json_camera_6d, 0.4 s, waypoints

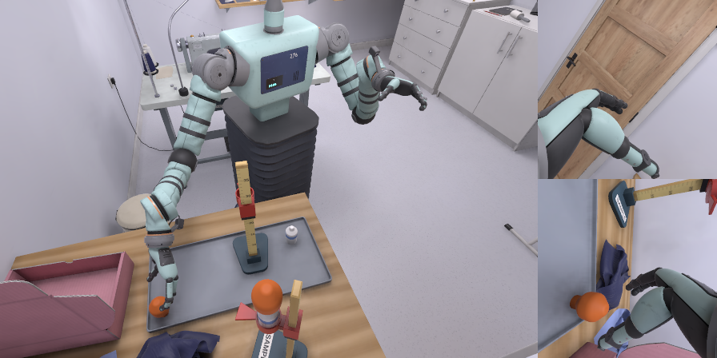R -267 271 665, -44 85 29, 66 53 -54, 75, tips 13 -5 105, 17 83 106, 3 83 105. L 335 -197 696, -37 70 -61, -93 -24 29, 81, tips 13 10 103, 18 -89 104, 3 -89 105. Base. Camera 760, -3 -70 -71
{"right": {"position": [-0.267, 0.271, 0.665], "rotation": [0.607, 0.051, 0.793, 0.659, 0.526, -0.538], "gripper": 0.075, "thumb": [0.013, -0.005, 0.105], "index": [0.017, 0.083, 0.106], "middle": [0.003, 0.083, 0.105]}, "left": {"position": [0.335, -0.197, 0.696], "rotation": [-0.053, -0.676, -0.735, -0.928, -0.238, 0.285], "gripper": 0.081, "thumb": [0.013, 0.010, 0.103], "index": [0.018, -0.089, 0.104], "middle": [0.003, -0.089, 0.105]}, "base": [0.000, 0.000, 0.000]}

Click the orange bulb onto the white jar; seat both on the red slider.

{"right": {"position": [-0.274, 0.303, 0.686], "rotation": [0.605, 0.052, 0.795, 0.659, 0.527, -0.536], "gripper": 0.062, "thumb": [0.013, 0.003, 0.104], "index": [0.018, 0.075, 0.105], "middle": [0.003, 0.075, 0.105]}, "left": {"position": [0.335, -0.197, 0.696], "rotation": [-0.053, -0.676, -0.735, -0.929, -0.237, 0.285], "gripper": 0.081, "thumb": [0.013, 0.010, 0.103], "index": [0.018, -0.089, 0.104], "middle": [0.003, -0.089, 0.105]}, "base": [0.000, 0.000, 0.001]}
